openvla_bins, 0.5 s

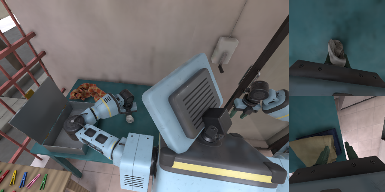R 526 114 811, -2 67 74, 99 11 -7, 49. L -107 144 997, -1 67 74, 98 -13 13, 17. Base. Camera 1569, 2 -68 -74

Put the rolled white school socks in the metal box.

128 128 128 128 128 128 114 128 118 116 128 130 129 30 128 128 128
